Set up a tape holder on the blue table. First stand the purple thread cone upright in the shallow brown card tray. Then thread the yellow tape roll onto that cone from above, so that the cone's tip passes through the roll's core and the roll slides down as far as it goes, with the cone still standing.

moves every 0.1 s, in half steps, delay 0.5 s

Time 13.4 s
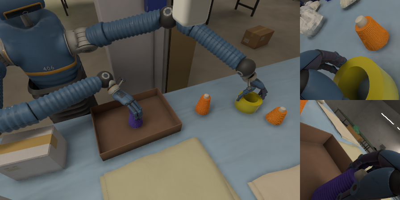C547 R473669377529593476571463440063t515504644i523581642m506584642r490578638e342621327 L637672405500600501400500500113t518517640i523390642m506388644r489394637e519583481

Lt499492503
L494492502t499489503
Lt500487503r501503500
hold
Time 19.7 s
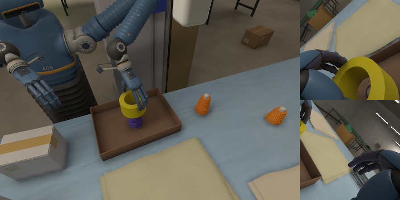C547 R394620357529593476571463440116t515473639i523611643m506611642r489612638e258583315 L474642376500600500436500576114t519519641i523391642m506389644r490396637e503549504

L499522501
L499520501
L497516503
L496508501
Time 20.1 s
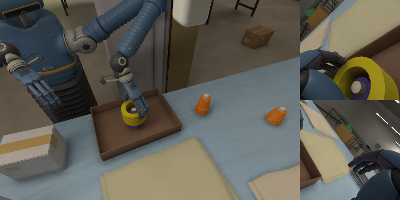C547 R394620357529593476571463440116t515473639i523611643m506611642r489612638e258583315 L474657376499600500436500576114t519519641i523391642m506389644r490396637e507555498

hold
hold
hold
Lt498503500i501489497m500491500r500492500
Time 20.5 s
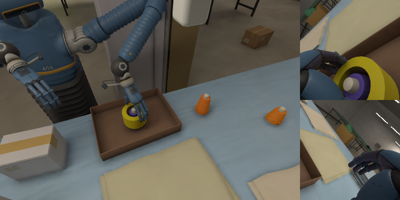C547 R394620357529593476571463440116t515473639i523611643m506611642r489612638e258583315 L474663376500600500436500576114t519519641i523390642m506389644r490396637e509558496

Lt497508498i501487496m499486497r498487497
Lt497507498i501487496m499486497r497487497
L499498501t498510496i501488495m500490498r498488497
Lt499505498r500494499e499494496
Lt500501500i500496498m500495500r501496500
